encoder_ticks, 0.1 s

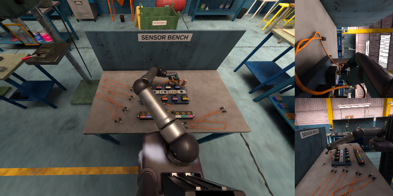R joints -32 86 -56 56 -12 77 61, 604 -114 86, -59 -57 -58, 49 -82 30, 0, tips 9 41 123, 15 62 126, 6 45 62, -10 43 56, -22 42 51. Torso joints 751. Base. Head 0 57. Camera 12 155 762, 54 0 -84, 0 -100 0
1684,3023,1416,2684,1908,2929,2739,0,9,41,123,15,62,126,6,45,62,-10,43,56,-22,42,51,751,0,0,2048,2048,2700

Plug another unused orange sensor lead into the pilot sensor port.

1683,3029,1418,2684,1912,2927,2745,0,18,66,111,21,31,112,6,46,62,-10,43,56,-21,41,51,750,0,0,2048,2048,2700
